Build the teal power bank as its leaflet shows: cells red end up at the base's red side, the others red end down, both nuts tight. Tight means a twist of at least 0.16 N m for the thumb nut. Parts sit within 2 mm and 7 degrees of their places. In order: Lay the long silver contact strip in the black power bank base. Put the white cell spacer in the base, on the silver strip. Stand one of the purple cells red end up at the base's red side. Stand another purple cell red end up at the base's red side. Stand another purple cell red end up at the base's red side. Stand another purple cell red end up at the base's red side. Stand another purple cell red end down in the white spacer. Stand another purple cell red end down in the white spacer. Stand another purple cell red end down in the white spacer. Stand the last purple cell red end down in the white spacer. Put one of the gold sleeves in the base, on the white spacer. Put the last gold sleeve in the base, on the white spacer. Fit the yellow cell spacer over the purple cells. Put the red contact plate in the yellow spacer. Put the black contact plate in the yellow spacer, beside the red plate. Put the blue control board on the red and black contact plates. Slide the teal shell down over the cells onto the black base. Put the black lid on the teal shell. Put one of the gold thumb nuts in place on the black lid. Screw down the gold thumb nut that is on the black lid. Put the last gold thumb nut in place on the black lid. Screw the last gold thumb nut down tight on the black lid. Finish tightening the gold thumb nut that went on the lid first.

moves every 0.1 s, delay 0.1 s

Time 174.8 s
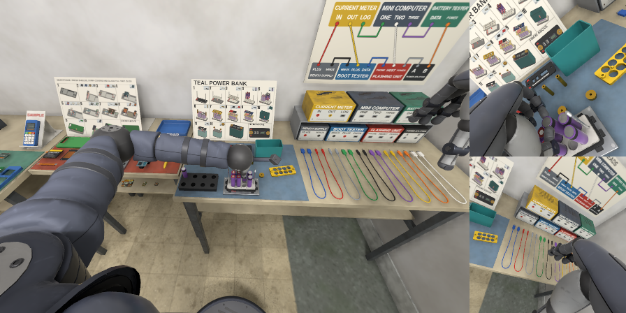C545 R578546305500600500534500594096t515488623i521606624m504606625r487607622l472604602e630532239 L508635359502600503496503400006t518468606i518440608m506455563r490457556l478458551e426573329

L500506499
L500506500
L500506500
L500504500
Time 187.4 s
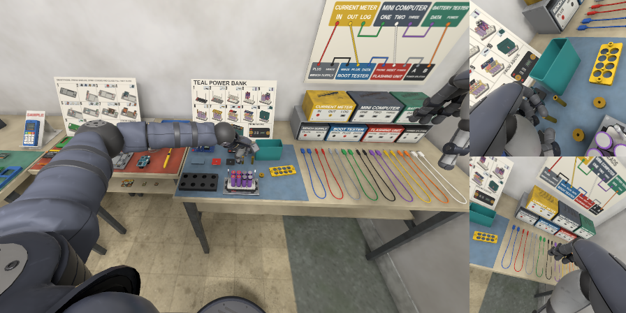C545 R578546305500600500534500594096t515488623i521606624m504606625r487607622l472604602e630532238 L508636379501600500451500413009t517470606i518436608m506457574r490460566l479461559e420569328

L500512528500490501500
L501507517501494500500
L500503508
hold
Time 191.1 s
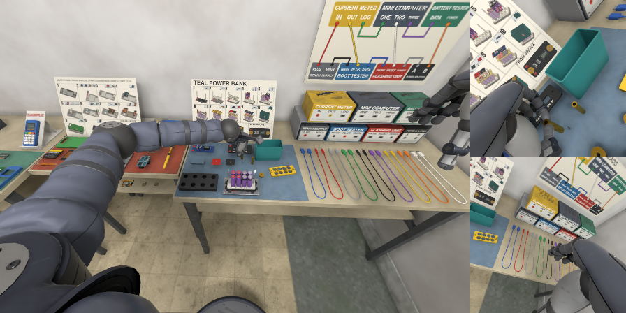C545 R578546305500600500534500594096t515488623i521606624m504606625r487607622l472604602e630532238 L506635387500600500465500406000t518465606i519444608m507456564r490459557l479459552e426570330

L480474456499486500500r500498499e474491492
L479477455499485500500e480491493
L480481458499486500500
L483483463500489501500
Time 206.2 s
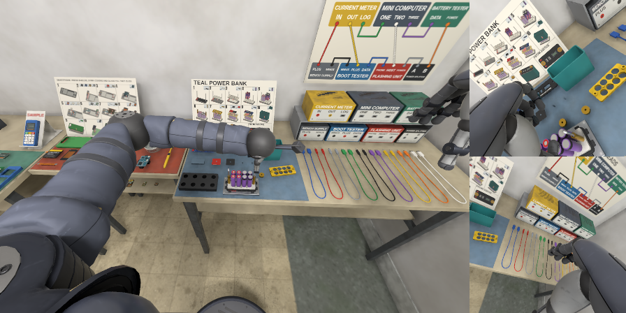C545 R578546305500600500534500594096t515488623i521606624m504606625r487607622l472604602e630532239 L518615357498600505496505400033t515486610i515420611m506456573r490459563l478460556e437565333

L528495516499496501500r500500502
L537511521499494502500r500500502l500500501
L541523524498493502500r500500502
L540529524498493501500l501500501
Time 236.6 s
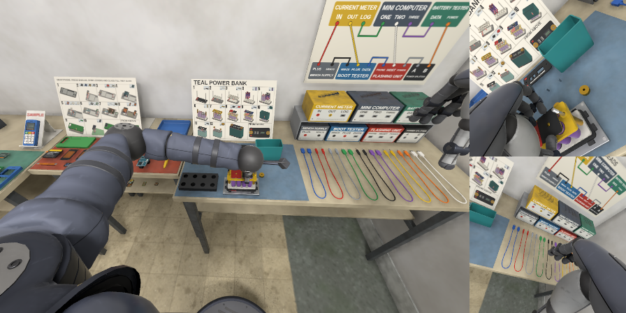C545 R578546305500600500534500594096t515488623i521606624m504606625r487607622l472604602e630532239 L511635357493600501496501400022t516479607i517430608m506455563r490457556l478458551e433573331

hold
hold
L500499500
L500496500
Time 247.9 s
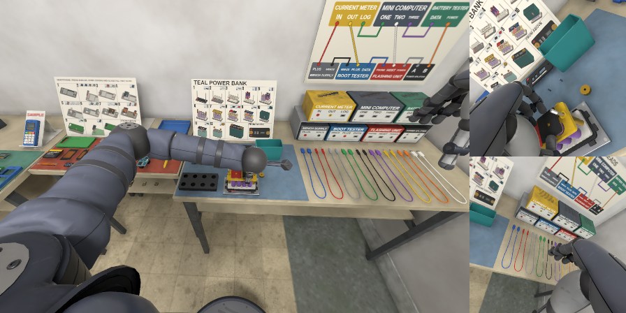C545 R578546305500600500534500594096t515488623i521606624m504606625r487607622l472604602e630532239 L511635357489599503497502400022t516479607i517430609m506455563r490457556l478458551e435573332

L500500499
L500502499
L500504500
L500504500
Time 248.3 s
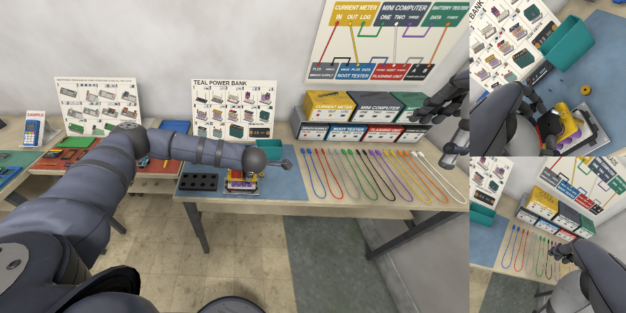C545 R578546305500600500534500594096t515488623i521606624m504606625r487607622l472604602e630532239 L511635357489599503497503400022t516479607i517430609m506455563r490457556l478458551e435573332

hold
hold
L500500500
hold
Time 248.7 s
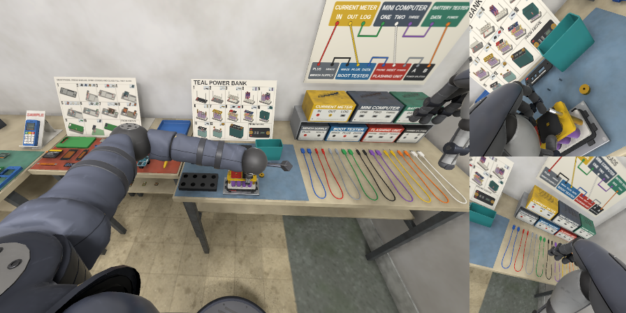C545 R578546305500600500534500594096t515488623i521606624m504606625r487607622l472604602e630532239 L511636356489599503497502400022t516479607i517430609m506455563r490457556l478458551e435573332

Lt500496498i501507497
Lt500499499i500502499
Lt500501500i500499500
Lt500503500i500498500
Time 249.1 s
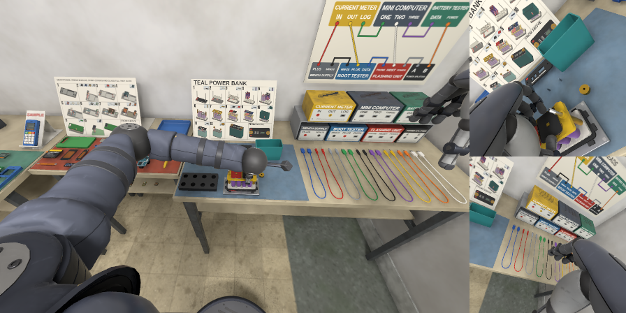C545 R578546305500600500534500594096t515488623i521606624m504606625r487607622l472604602e630532239 L511636357489599503497502400022t516479607i517430609m506455563r490457556l478458551e435574332

Lt499504500i500496500
Lt500502500i500495500m500501504r500501502l500501501
Li499497499m500501506r500502506l501502505
Lr500501504l500501503
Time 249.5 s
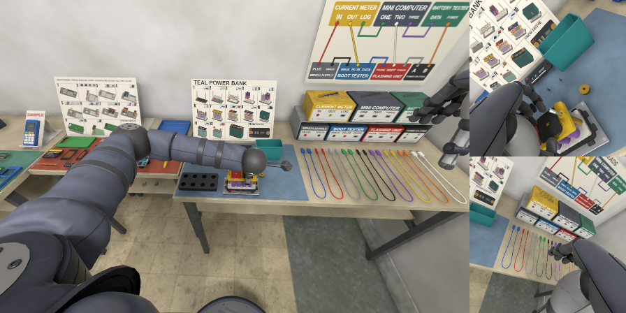C545 R578546305500600500534500594096t515488623i521606624m504606625r487607622l472604602e630532239 L511636357489599503497502400027t515483607i517426609m506455563r490457556l478458551e435574332

Li500500499m500500506r501503504l501502505
Lt500499499m500500505r501502504l500501504
Lm500501505l501501504
Lr500500502
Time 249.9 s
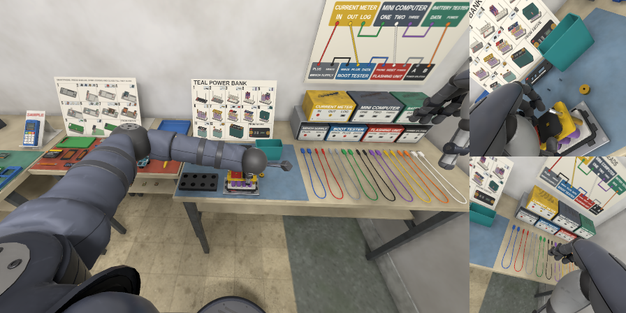C545 R578546305500600500534500594096t515488623i521606624m504606625r487607622l472604602e630532239 L511636357489599503497502400027t516482607i516425607m506456572r491461563l478461558e435574331

Lr499499501
L500499500r499499501l500500501
L500491500r500499501e500491502
L498483502t500504502i499496502r500500501e498488502
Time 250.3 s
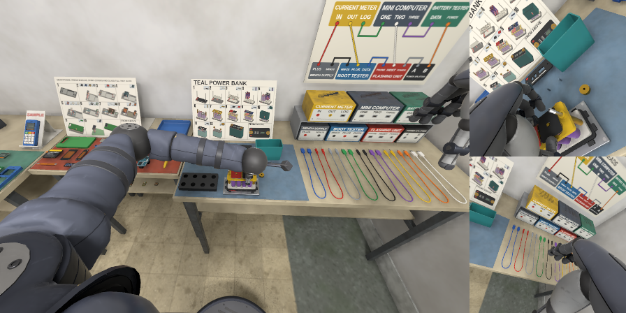C545 R578546305500600500534500594096t515488623i521606624m504606625r487607622l472604602e630532239 L511634356489599503496502400026t516482606i516425607m506457574r490460565l479461560e435572332

L491480510r500500501
L483484519i499496502
L473493529
L466502537499500499500
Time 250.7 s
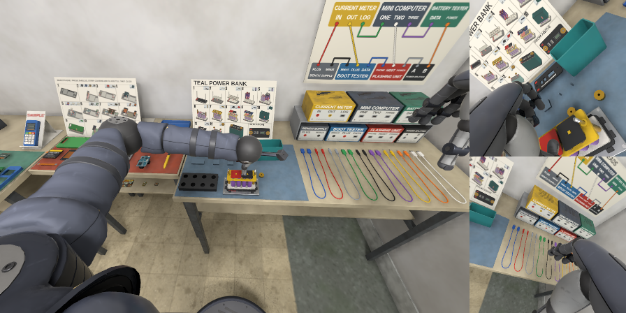C545 R578546305500600500534500594096t515488623i521606624m504606625r487607622l472604602e630532239 L504628364489599503496502400032t516485608i515420610m506457574r490460566l479461560e428568331

L463508541e471497492
L464512540500501499500e475498492
L465514539500501499500e480499493
L465516539
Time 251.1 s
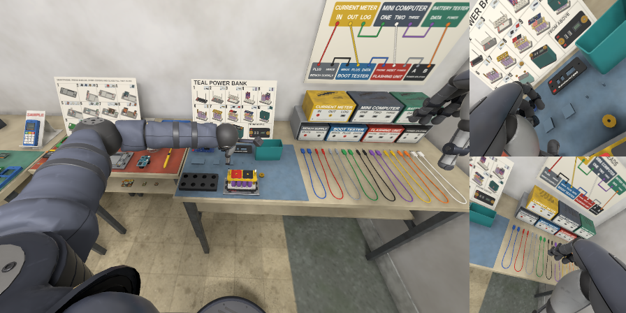C545 R578546305500600500534500594096t515488623i521606624m504606625r487607622l472604602e630532239 L489633381491600501496501400032t516485608i515420610m506457574r490460566l479461560e418567328

L465516539500501499500
L465517539
L465517539500500499500
L466517538500500499500e500503499
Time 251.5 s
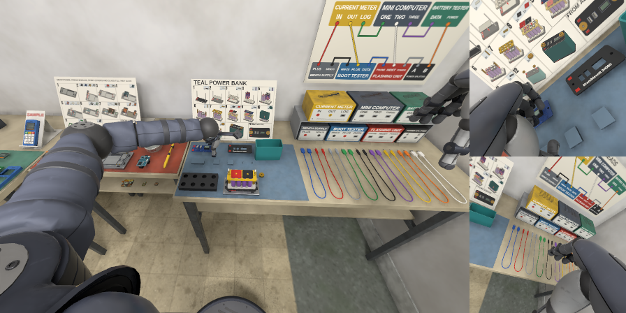C545 R578546305500600500534500594096t515488623i521606624m504606625r487607622l472604602e630532239 L476639396491600501495500400032t516485608i515420610m506457574r490460566l479461560e414569326

L468516536500501499500
L472514533
L480511523
L488507514
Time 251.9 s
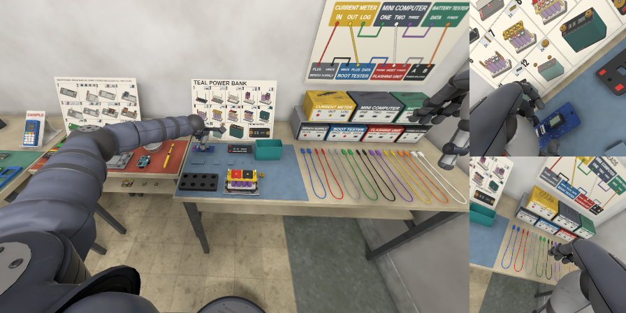C545 R578546305500600500534500594096t515488623i521606624m504606625r487607622l472604602e630532239 L463646410492600500494500400032t516485608i515420610m506457574r490460566l479461560e416571326

L496504506
hold
hold
hold
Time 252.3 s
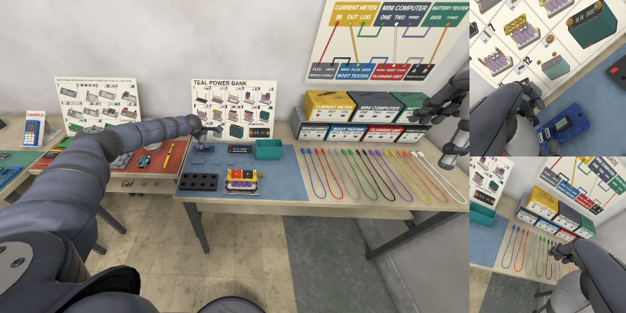C545 R578546305500600500534500594096t515488623i521606624m504606625r487607622l472604602e630532239 L461647413493600501494500400032t516485608i515420610m506457574r490460566l479461560e417573327

L499506500500500499500
L499512499
L500515499
L501514499
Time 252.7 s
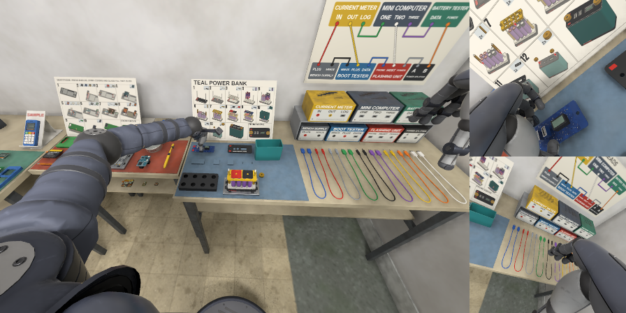C545 R578546305500600500534500594096t515488623i521606624m504606625r487607622l472604602e630532239 L461651413493600501494500400032t516485608i515420610m506457574r490460566l479461560e418574326

L500511499
L501509499
L500505500
hold
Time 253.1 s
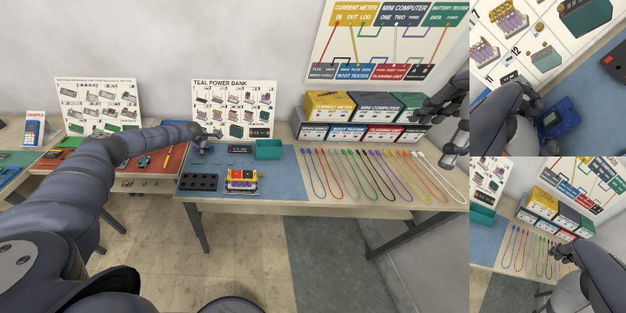C545 R578546305500600500534500594096t515488623i521606624m504606625r487607622l472604602e630532239 L461655412493600501494500400032t516485608i515420610m506457574r490460566l479461560e419576326

hold
Lt500496498i501504498
Lt500495498i501505498
hold
Lt501495499i501504499
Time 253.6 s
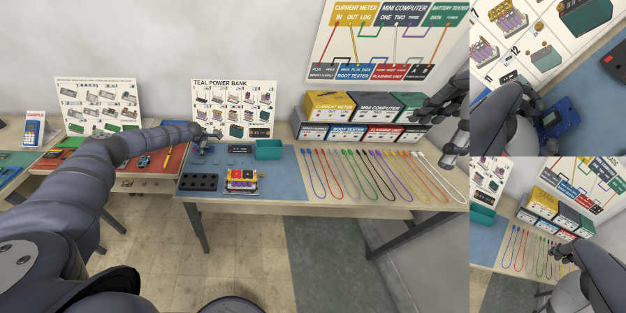C545 R578546305500600500534500594096t515488623i521606624m504606625r487607622l472604602e630532239 L461655413493600501494500400028t516483607i516423608m506457574r490460566l479461560e419577326

Lt500499500i500502499
Lt500497499i500504498m500500498r500499498l500500498
Lt500494499i501507498m500500497r500500497l501500497
Lm500500497
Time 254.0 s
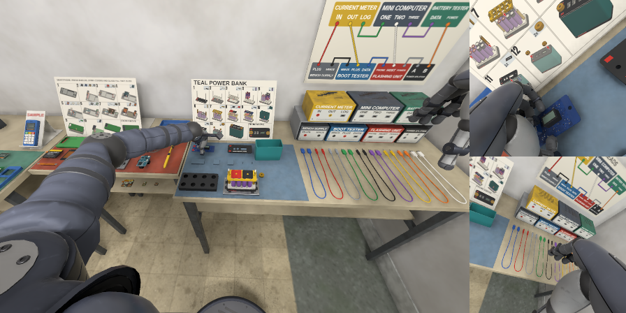C545 R578546305500600500534500594096t515488623i521606624m504606625r487607622l472604602e630532239 L461655413493600501494500400025t516481607i516425607m506457574r490460565l479461560e419577326

Lm500500497r500500497l501499497
Lm500500497r500500497
Lm500500497l500500498
Lm500500497r500500497l500500498
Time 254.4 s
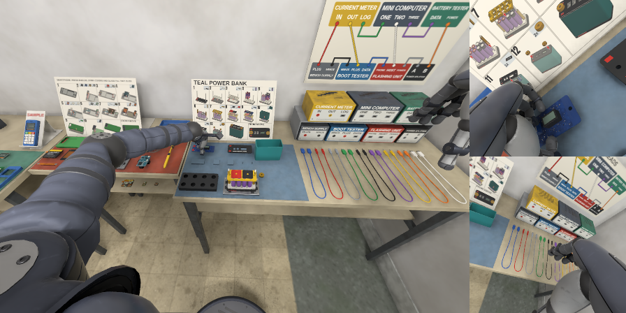C545 R578546305500600500534500594096t515488623i521606624m504606625r487607622l472604602e630532239 L461655413493600501494500400025t516481607i517426608m506457570r490460562l479460556e419577326

hold
L500499500m500500497r500499497l500499498
L500491500
L501479498m500500497r500499498l500499498
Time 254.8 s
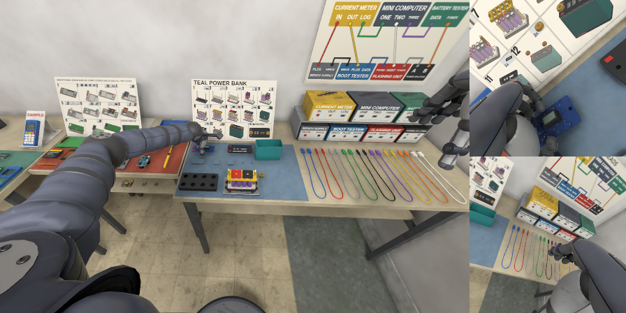C545 R578546305500600500534500594096t515488623i521606624m504606625r487607622l472604602e630532239 L461655413493600501494500400025t516481607i517426608m506457566r490459558l478460553e419577326

L506465493e488479501
L511456486e485477499
L518457477t501493498m500498499r499499499l500499499e486481498
L525465470e488485497
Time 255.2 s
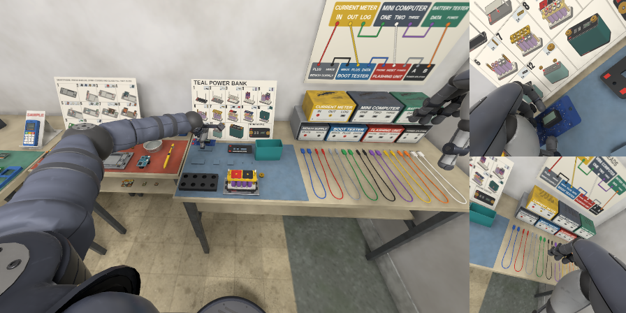C545 R578546305500600500534500594096t515488623i521606624m504606625r487607622l472604602e630532239 L465638407493600501494501400025t516481607i517426608m506456563r490459557l478459551e413568325

L530475464499499500500e494489499
L533481461e500494501
L535486459e503495502
L535491457
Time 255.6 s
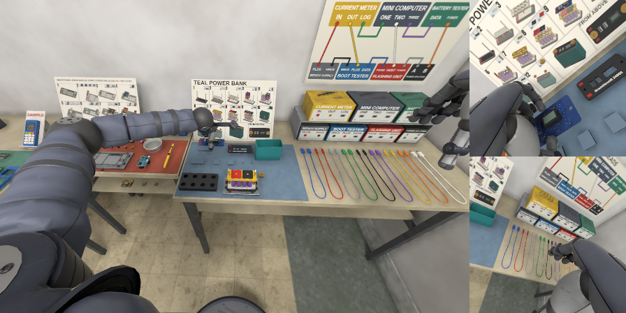C545 R578546305500600500534500594096t515488623i521606624m504606625r487607622l472604602e630532239 L479629391494600501495501400026t517481607i517425608m506455563r490458556l478458551e412564325

L535494457
L536495458499499500500
L535496458e522500509
L535497458
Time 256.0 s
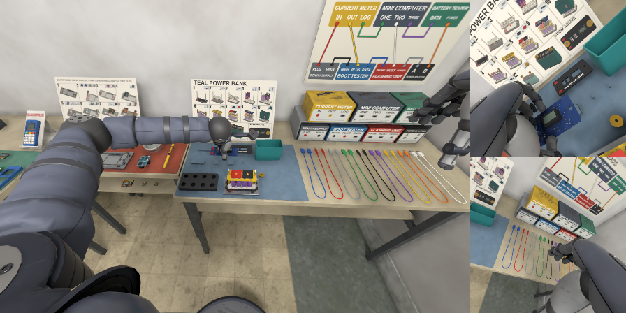C545 R578546305500600500534500594096t515488623i521606624m504606625r487607622l472604602e630532239 L494626373494600501496500400026t517481607i517425608m506455563r490458556l478458551e418565328

L533496460
L529497465500499500500
L521498475
L513500484
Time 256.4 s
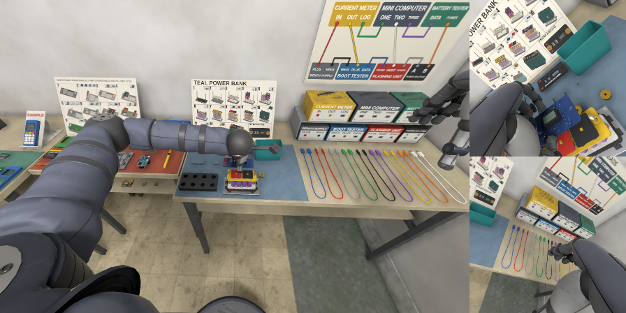C545 R578546305500600500534500594096t515488623i521606624m504606625r487607622l472604602e630532239 L506625359494600501497501400026t517481607i517425608m506455563r490458556l478458551e427567331

L506500492
hold
hold
hold
hold
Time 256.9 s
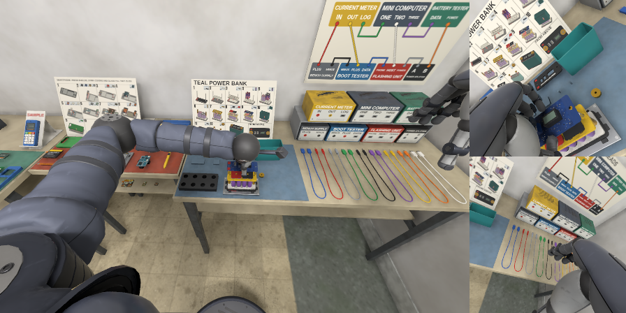C545 R578546305500600500534500594096t515488623i521606624m504606625r487607622l472604602e630532239 L507625357493600501497500400026t517481607i517425608m506455563r490458556l478458551e429567331

L500503500499501499500
L499507500
L499508500499501499500
L499507500
L500505500
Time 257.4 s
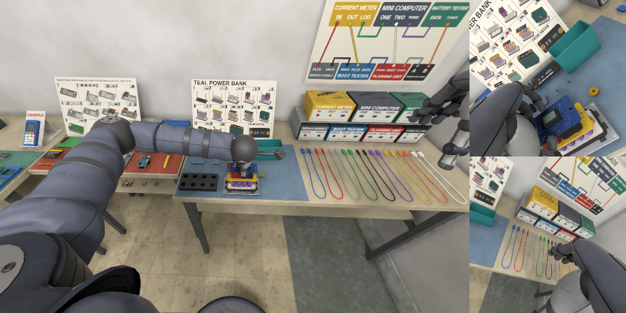C545 R578546305500600500534500594096t515488623i521606624m504606625r487607622l472604602e630532239 L507628357495600499495499400026t517481607i517425608m506455563r490458556l478458551e428569331

L500504499
L500503499
hold
hold
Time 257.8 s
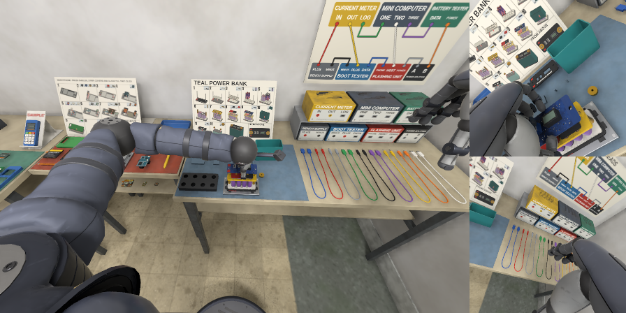C545 R578546305500600500534500594096t515488623i521606624m504606625r487607622l472604602e630532239 L507628357495600499495499400026t517481606i517425608m506455563r490458556l478458551e428569331

L500499499
L500492500501500500500t499496499i500503499m500500501r500499500e499494501
L500489500m500501502r500500502l501501501e500493501
L500491499e501494501
